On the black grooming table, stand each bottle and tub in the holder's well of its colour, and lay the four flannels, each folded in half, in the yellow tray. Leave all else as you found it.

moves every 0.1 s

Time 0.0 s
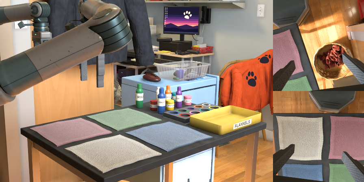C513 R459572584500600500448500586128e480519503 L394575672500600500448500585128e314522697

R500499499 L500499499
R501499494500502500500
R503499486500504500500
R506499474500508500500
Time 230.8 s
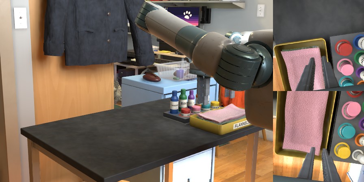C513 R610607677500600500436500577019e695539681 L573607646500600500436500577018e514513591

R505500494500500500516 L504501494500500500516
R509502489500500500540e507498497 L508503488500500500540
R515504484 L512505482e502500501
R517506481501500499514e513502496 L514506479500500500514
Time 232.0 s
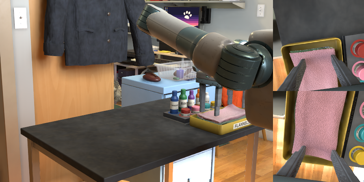C513 R617615670501600501436500577068e701542679 L579615638500600500436500577068e515515592

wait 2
R500501499 L500501499
R500503499 L500504499
R500505499 L500506499
R500506499 L500507499
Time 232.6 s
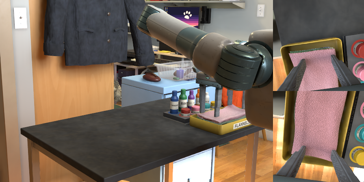C513 R617616670501600500436500577068e701542679 L579617638500600500436500577068e515516593

R500507498 L500506499
R500506498 L500506499
R500506498 L500505499
R500505499 L500505498
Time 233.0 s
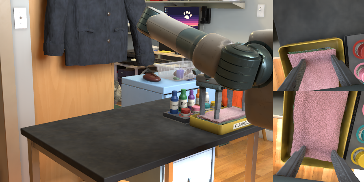C513 R617619670501600501436500577068e700544679 L579619638500600500436500577068e515518593

R500505499 L499505498
R500504499 L500504498
R500503499 L500504499
R500502499 L500503499
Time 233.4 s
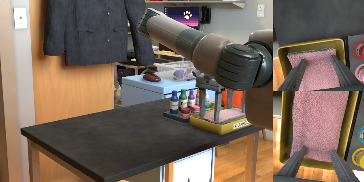C513 R617621670501600501436500577068e700544679 L579621638500600500436500577068e515519593

R500502499 L500503499
R500502499 L500503498
hold
hold
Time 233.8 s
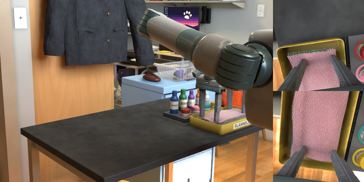C513 R617621670500600501436500577068e700545679 L579621638500600500436500577068e515520593

R500499499 L500499499
hold
hold
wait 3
R500492498 L500492498
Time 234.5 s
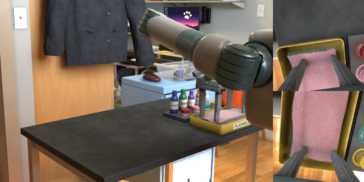C513 R617621670500600501436500577068e700545679 L579621638500600500436500577068e515519593

R500484498 L500484498
R500475498499500501500 L499476498
R499470498499500501508 L499471498500500500508
R498465497 L498465497
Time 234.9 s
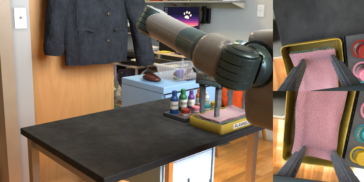C513 R617615670500600500436500577076e701542679 L579615638500600500436500577069e514516592

R496460494500500500516 L496461494500500500522e497477490
R494456491 L494456491
R492453488500500500515 L492453488500500500516
R491451487e486478503 L491451486
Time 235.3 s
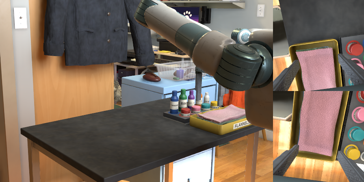C513 R615601668499600500436500577107e699537679 L577601636500600500436500577107e512507587

R491450487500500500514e485474502 L491451486500500500514
R491451487e484474502 L491452487
R491454487500500499507 L492454487500500500506
R493462489 L493462489
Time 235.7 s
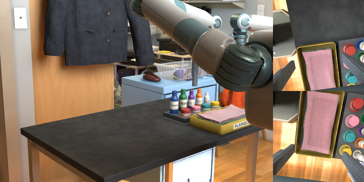C513 R612586664499600500436500577128e695528680 L574587632500600500436500577128e509498580

R495471491 L494471491
R497483495 L497483495
hold
hold
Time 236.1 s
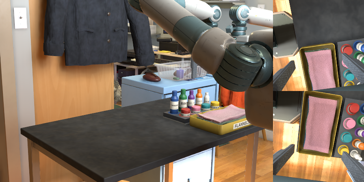C513 R611577662500600500436500577128e692525680 L573577630500600500436500577127e508494577

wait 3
L500499498
hold
L500499498
hold
L499499498
R500498498
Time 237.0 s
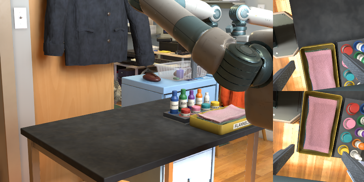C513 R611577662500600500436500577128e692525680 L573577630500600500436500577127e508494577

hold
L500499498
hold
hold
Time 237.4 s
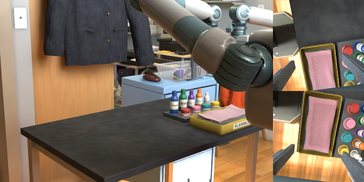C513 R611577662500600500436500577128e692525680 L572577630500600500436500577127e507494577

hold
hold
hold
hold
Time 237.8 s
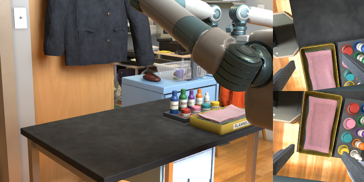C513 R611577662500600500436500577128e692525680 L572577630500600500436500577127e507494577

done
